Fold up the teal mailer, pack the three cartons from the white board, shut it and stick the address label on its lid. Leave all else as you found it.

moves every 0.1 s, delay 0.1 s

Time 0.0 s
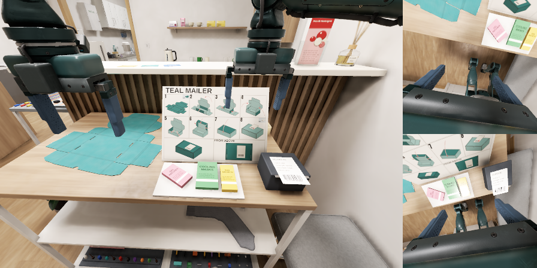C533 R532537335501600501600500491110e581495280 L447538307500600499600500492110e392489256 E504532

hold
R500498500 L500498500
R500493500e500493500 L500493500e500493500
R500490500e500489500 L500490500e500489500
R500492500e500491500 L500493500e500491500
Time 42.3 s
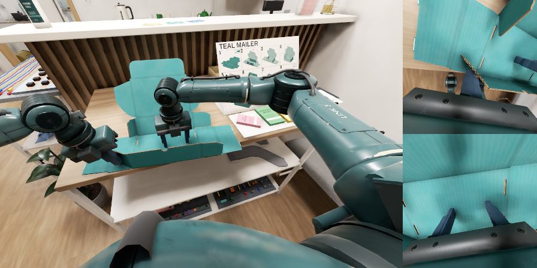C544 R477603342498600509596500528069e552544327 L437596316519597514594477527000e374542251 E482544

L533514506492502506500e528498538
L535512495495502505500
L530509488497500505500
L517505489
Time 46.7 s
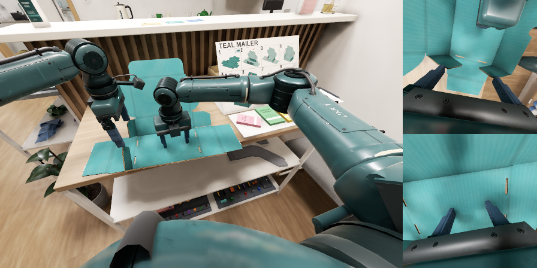C544 R476603341498600508596500529070e551543326 L440582333500600500521500402110e393533274 E482544

L500508501
L500508500
hold
hold
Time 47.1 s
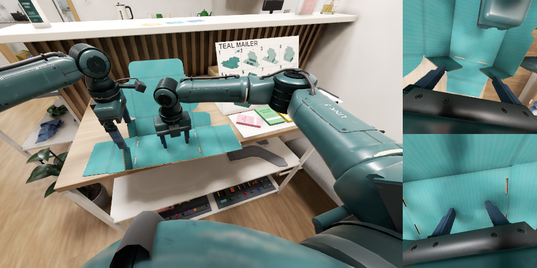C544 R476603341498600508596500529070e551543327 L440583333500600500521500402109e393533274 E482544

R499508498499500500460 L500510500501500500460
R499505498499500500460 L500512500501500500460
R499498498499500500460 L499514500500500501460
R502490500500501501460 L499515499500500501460
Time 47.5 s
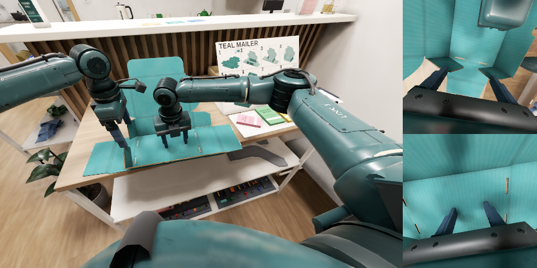C544 R476603341498600507596500529055e551543327 L440583333501600500521500402091e393534274 E482544

R515481506500502505460 L500515500500500500460
R531479511499503508460 L500515500499500500460
R542484514499504511500 L500514500499499500466
R545489516499505513500 L500513500
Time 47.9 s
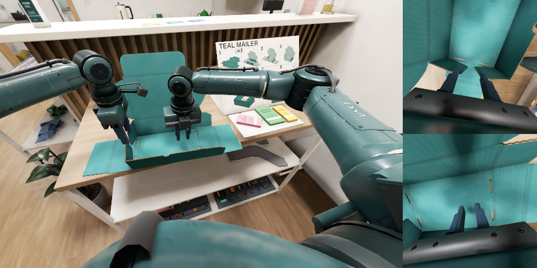C544 R485596343490599507596508527019e561542326 L440586333500600501520501402043e393535274 E482544

R545492518499505514500 L500512501
R543493519499505515500e558502476 L500510501
R538497521500504517500 L500511501499500500500
R532500522500503518500 L500513501
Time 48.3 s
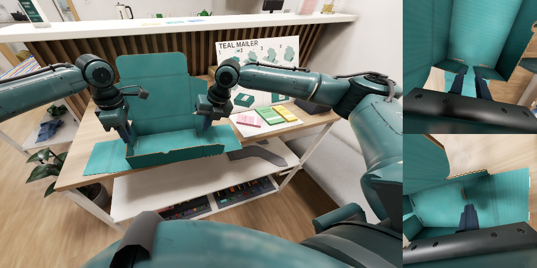C544 R504592351469595508594529519000e587543318 L440588333500600501521501402025e393536274 E482544

R527503523500502518500 L500514501
R523503522500502517500 L501515500
R515502515500502511500 L501515500
L500515500
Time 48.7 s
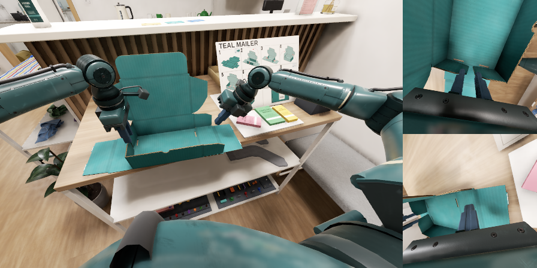C544 R516592359446584509584552517000e602547308 L440588333500600501521501402024e393536274 E482544

hold
hold
R499502501
hold
R499503502500500500500
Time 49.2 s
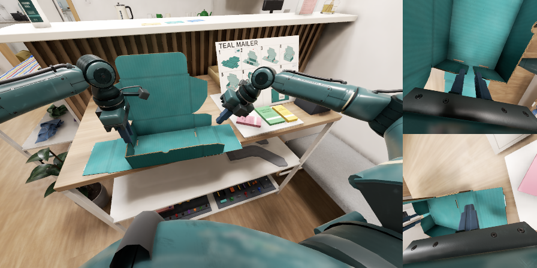C544 R516592359445583510583553517000e603547307 L440588333500600501521501402024e393536274 E482544

hold
R499503502
hold
hold
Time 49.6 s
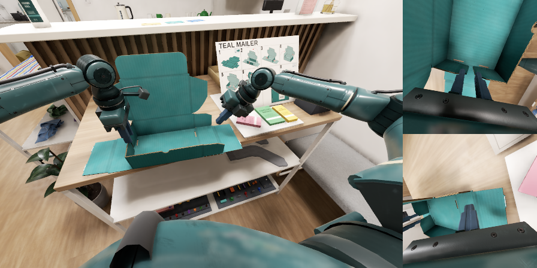C544 R516592360445583510583553517000e603547307 L440588333500600501521501402024e393536274 E482544

hold
R502502512499501507500 L499515500
R504504524499502515500
R498506535500503519500
R486507536499502518500 L499515499
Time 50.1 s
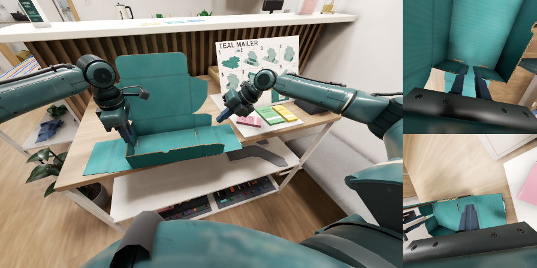C544 R517593364437577510577562515000e604550306 L440588333500600501521501402024e393536274 E482544

R470506524497500515500
R460503506496498510500e476511515
R470500487497497502500
R487499475499497495500
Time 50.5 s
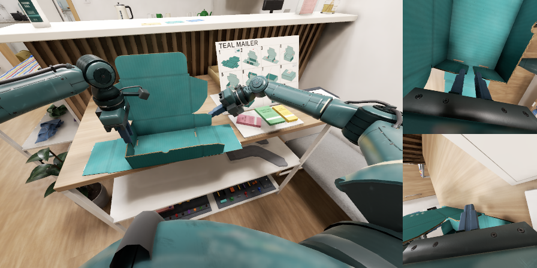C544 R506595373422562507562577513000e595557311 L440588333500600502521502402024e393536274 E482544

R497500472502499488500
R498502474505502484500
R495503477507503483500
R492505480507503483500 L499515499
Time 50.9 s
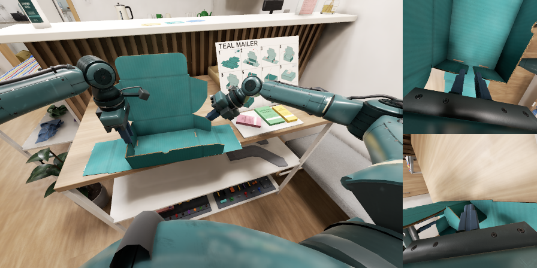C544 R502594362431572509572567516000e598552310 L441588333500600501521501402023e393536274 E482544

R487505483508503484500
R485505486508503484500
R483505490509503484500e474489517
R481505494509503484500
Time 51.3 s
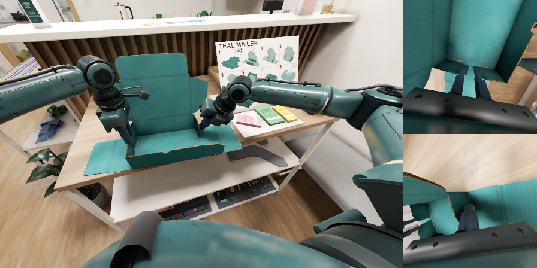C544 R498596355451584521587546518000e594547314 L441588333500600502521502402023e393536274 E482544

R477505498510502485500
R474506503510502487500
R473506511507501491500
R475506516504501495500
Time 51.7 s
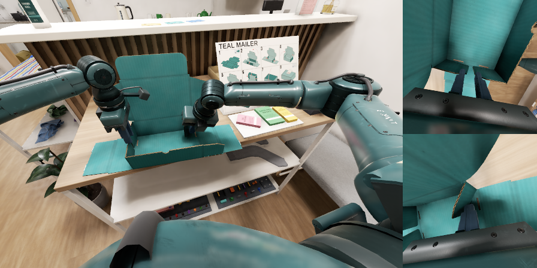C544 R489598353471589536595523520000e578544322 L441589333500600502521502402023e393536274 E482544

R485504513502500498500
R497503504
R514501493498500502500
R528501486495500504500
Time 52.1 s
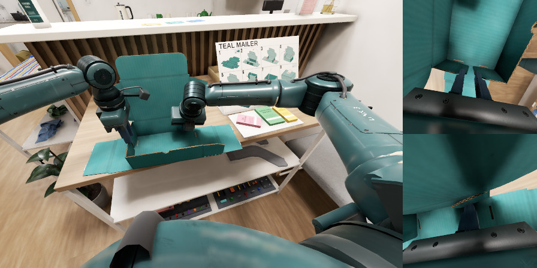C544 R483599357476588540596517520000e570544325 L441589333500600502521502402023e393536274 E482544

R535500493494499503500e539497487
R537499503493498501500e536495486
R537496507492498501500e533495485
R537493505492498502500e533496483
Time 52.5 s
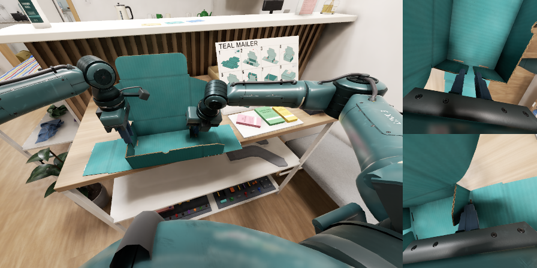C544 R496599354472590533595522520000e584544320 L441589333500600502521502402024e393536274 E482544

R536491492492498504500e537497478
R536490478492498505500e541497472
R535494469493499504500e540496469
R533498465495499502500
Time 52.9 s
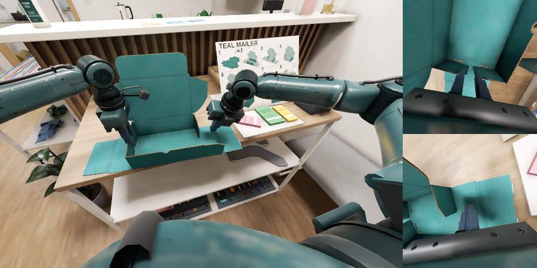C544 R512594350466591522593530520000e600542310 L441588333500600502521502402024e393536274 E482544

R527500460496499501500
R518501458496499500500
R501503459497499499500
R485503466498499498500
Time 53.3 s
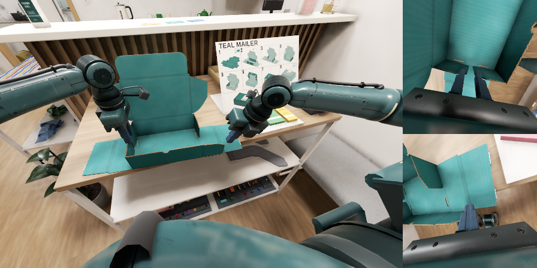C544 R524593333463592516592534519000e613541297 L441588333500600502521502402023e393536274 E482544

R471503478
R465503490499500497500
R475502498
R491501501500500499500
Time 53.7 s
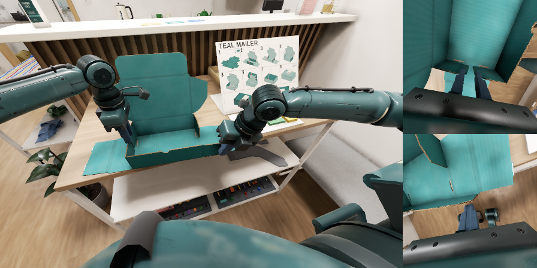C544 R514594323466593514593531519000e606542304 L441588333500600502521502402024e393536274 E482544

hold
hold
hold
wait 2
R500500502
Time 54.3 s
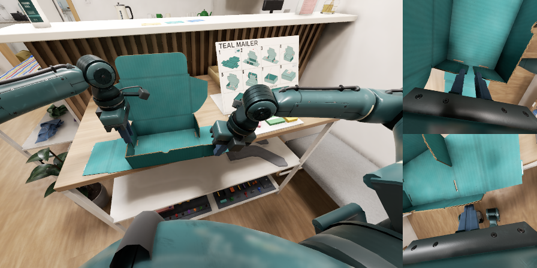C544 R512594323466593514593531519000e604542306 L441588333500600502521502402024e393536274 E482544

hold
hold
hold
R498501515499500500500 L499516499
R495502528498499499500e492497508
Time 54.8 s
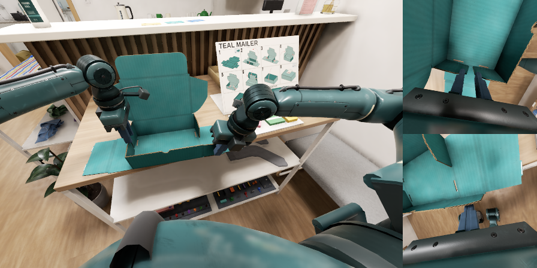C544 R512594323466593514593531519000e604542306 L441588333500600502521502402024e393536274 E482544

R490503529496499497500
R484503524495498495500
R479504518494498495500
R475505512494498495500
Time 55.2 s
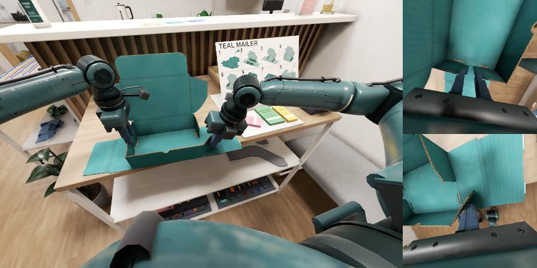C544 R507595334471595508594527520000e594542314 L441588333500600502521502402023e393536274 E482544

R473506506494498494500
R473506501495499494500
R474507494496499496500
R476507488496499498500
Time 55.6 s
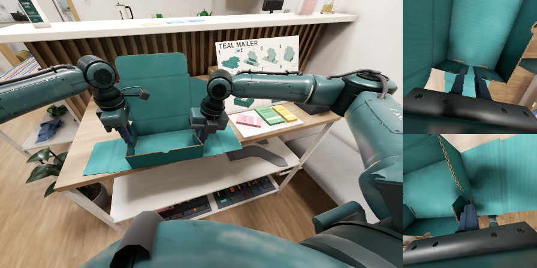C544 R498596336478598500596522520000e583542320 L441588333500600502521502402023e393536274 E482544

R481506481e482499506
R486505479
R492503486
R499502497
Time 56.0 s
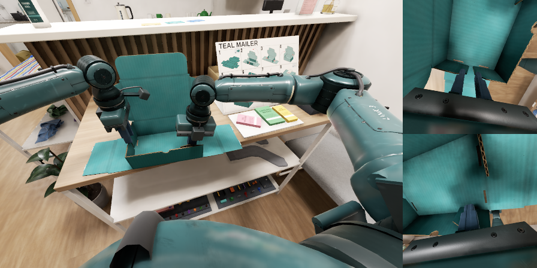C544 R489599329480598496596521520000e575542323 L441588333500600502521502402023e393536274 E482544

R509502513499500501500
R519501526500500501500
R529500526504501502500
R535499515508502503500
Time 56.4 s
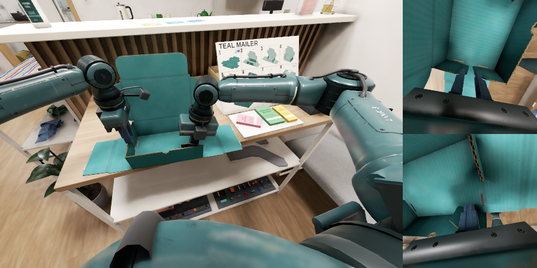C544 R493599333479598497596522520000e578543322 L441588333500600502521502402023e393536274 E482544

R537496504509503506500
R535494498508503508500
R530493497506503512500
R525492499504503515500
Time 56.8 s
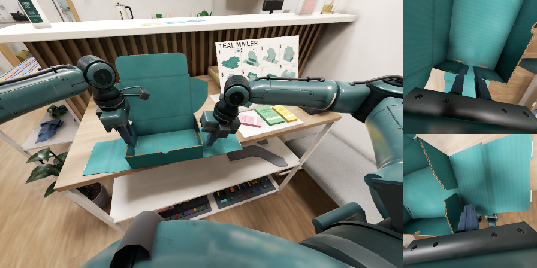C544 R508597335471595509594527519000e597543312 L441588333500600502521502402023e393536274 E482544

R522491500503503517500
R520492501503503516500
R513495501502502510500
hold
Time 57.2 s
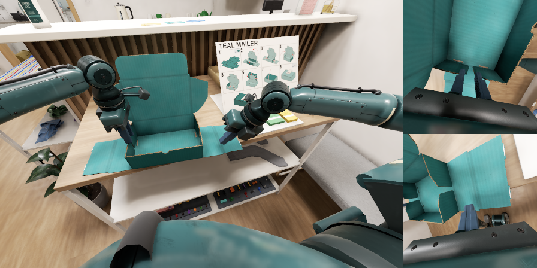C544 R518593334450585517586548518000e614543295 L441588333500600502521502402023e393536274 E482544

R500501502
hold
hold
R515505492502503506540
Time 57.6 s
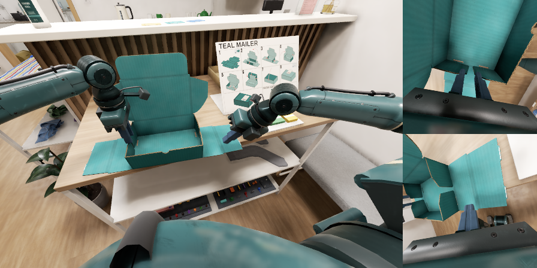C544 R520592334447583518585550518000e616543293 L441588333500600502521502402023e393536274 E482544

R531510484505506513540
R538515480506507515540
R534521483506506514537
R523535491505505509500
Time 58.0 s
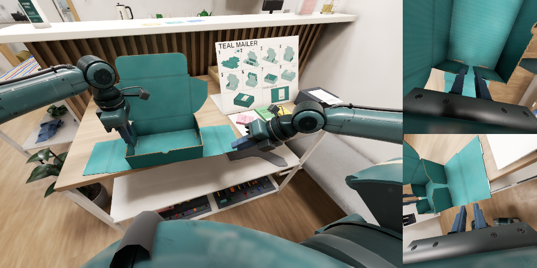C544 R532597327435571528576563515026e627538268 L441588333500600502521502402023e393536274 E482544

R512546501503504504500
R503547512
R499539521500501500500
R497519529
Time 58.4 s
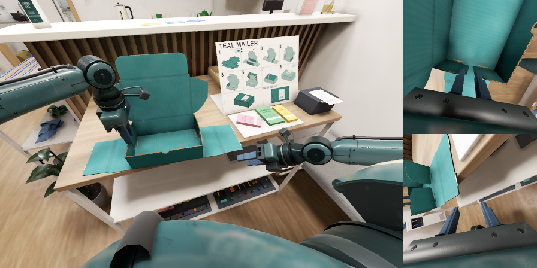C544 R536612328432566533572567515050e626540271 L441588333500600502521502402023e393536274 E482544

R496497532500501501500
R497478522500500502500
R498467510500500503500
R496462503500501503500
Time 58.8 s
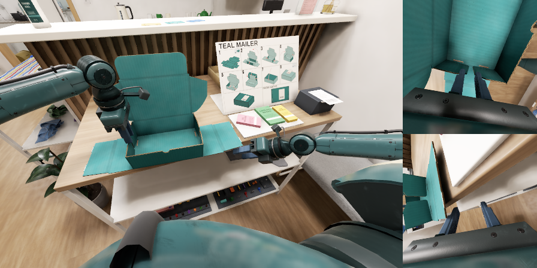C544 R535613338431564534571568515050e624543278 L441588333500600502521502402023e393536274 E482544

R493462500
R487464499500501501500
R482467499500501502500
R478469498500501502500
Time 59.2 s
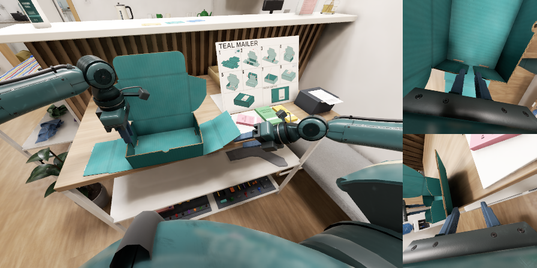C544 R533597338430562535570570514049e625540273 L440588333500600502521502402023e393536274 E482544

R475472497501501501500
R471476496
R467480495500500501500
R464485495e487503530
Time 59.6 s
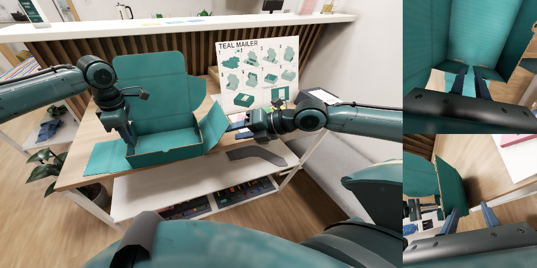C544 R521584336430561537569571514049e623541280 L440588333500600502521502402023e393536274 E482544

R463490496500500499500e482502535
R464495497500500497500
R467501497499499495500
R471506497500498491500
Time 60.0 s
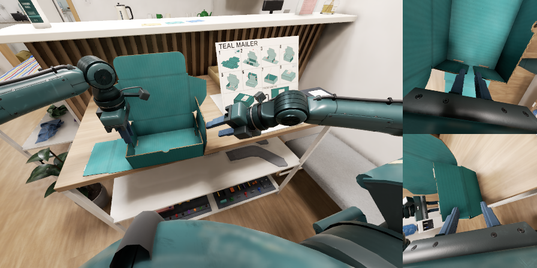C544 R507580334431562537570570514050e617542292 L441589333500600502521502402023e393536274 E482544

R476510498501498487500
R482512499501499483500
R488513500502499481500e465493531
R492513501502499481500
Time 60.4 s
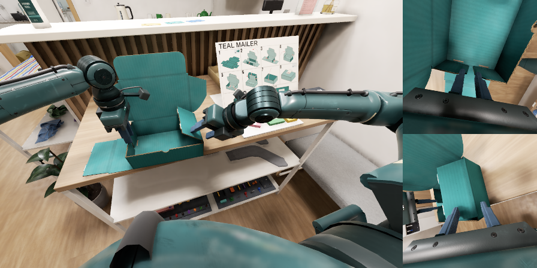C544 R498582333442573537581556516049e604543307 L441588333500600502521502402024e393536274 E482544

R495513502502499481500 L498516498
R498513504501499480500
R500514505502499480500
R501516509503500480500
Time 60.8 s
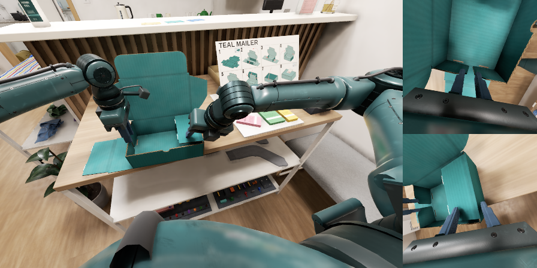C544 R495586333464585539593531519050e590539317 L441588333500600502521502402023e393536274 E482544

R502519512503500481500
R502521515502500485500
R502522517501500489500
R501520519501500494500
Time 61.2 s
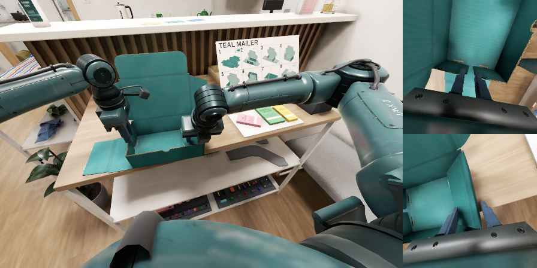C544 R496592337486590542598506520050e578537322 L441588333500600502521502402023e393536274 E482544

R499516522e495503502
R498509524500500499500
R496504524
R497502516
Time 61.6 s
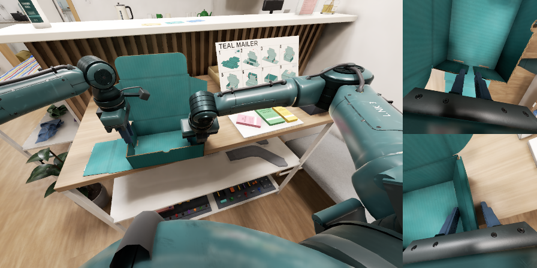C544 R496599346491590543598500520050e575540323 L441589333500600502521502402023e393537274 E482544

hold
hold
hold
R500501503500500500460
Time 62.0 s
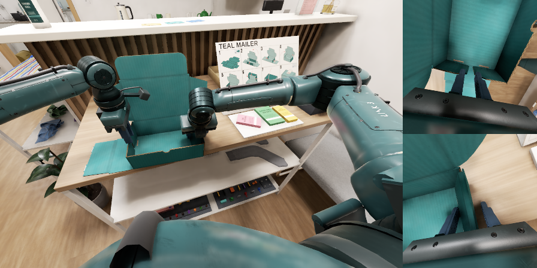C544 R495599350491590543598500520050e574540324 L441589333500600502521502402023e393537274 E482544

R500501505500499500460
R500501504500499500460
R501501503500500500464
hold
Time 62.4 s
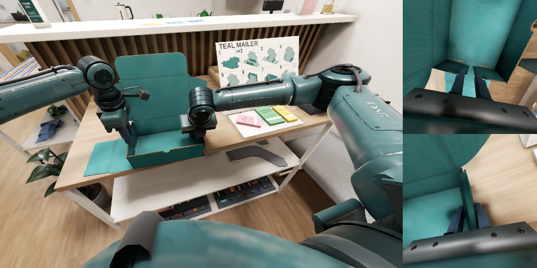C544 R494599350490590543598501522024e574540324 L441589333500600502521502402023e393537274 E482544

hold
hold
hold
R498505501500500499497
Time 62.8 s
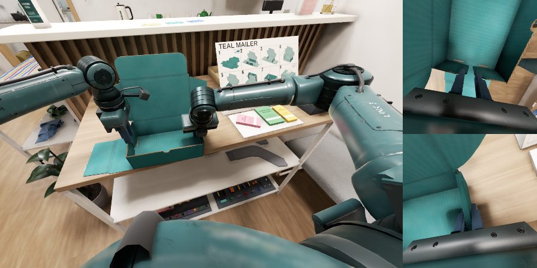C544 R496599351491590543598500521009e575540323 L441589333500600502521502402023e393537274 E482544

R498507501
R498510501
R498512501500500500507
R498515501
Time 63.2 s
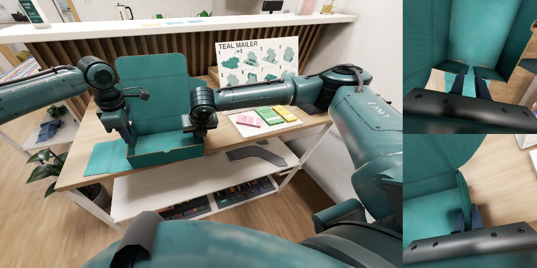C544 R496599351491590543598499521009e574540324 L441589333500600502521502402023e393537275 E482544

R498515501499501500507
hold
R498510500499500500500
hold
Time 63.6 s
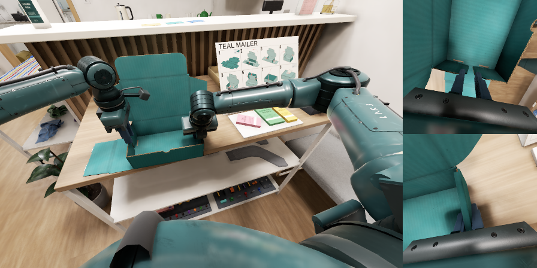C544 R496601351491590543598500521010e574541324 L441589333500600502521502402023e393537274 E482544

hold
hold
R498506500499500500490 L500511500
R498505501 L502507501
R498503501 L505502502
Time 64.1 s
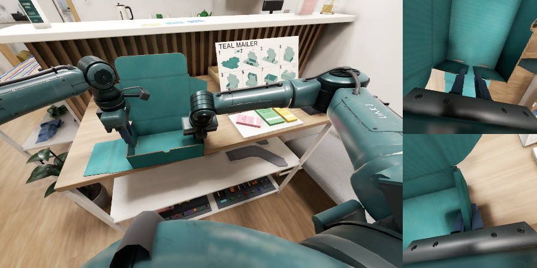C544 R496602351491590543598499521009e574541323 L441589333500600501521502402023e393537275 E482544

R498502501 L505496502499499500500
L500483501499498499500
R499502499499499500500 L495471497500496498500
R499502498 L491475491500490497500
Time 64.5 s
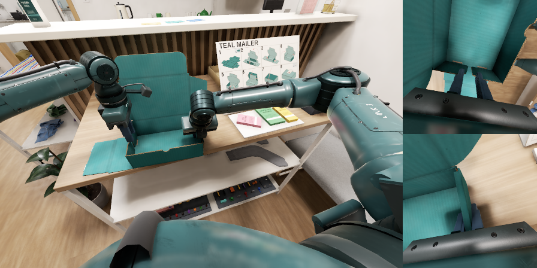C544 R496601351491590543598500521009e575541323 L442585333500600500522500402027e395535275 E482544

L490486486499484496500e485493486
R499502498499498500500 L490493485498482495500e485496486
R499502497 L491496484498482495500e484499484
L491497484499482494500
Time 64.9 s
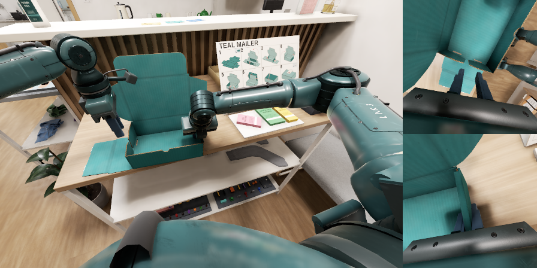C544 R495602350490590543597500523009e575541323 L438577328505600500541497409027e389532270 E482544

R499502498499499499500 L490498485499482494500
R499502498 L491498485499482494500
R499502498499498500500 L491499485499482495500
R499502497 L492500486499482494500
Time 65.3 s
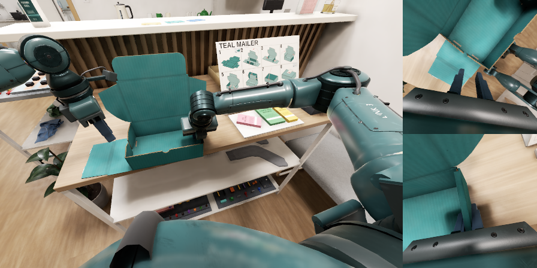C544 R495601350490590543597499524009e575541323 L434576322514599501563492423027e382533262 E482544

L493501487499482494500
R500502498499499500500 L493503488499482493500
R500502498 L494504489500482493500
R499502498499498499500 L495506490500483492500
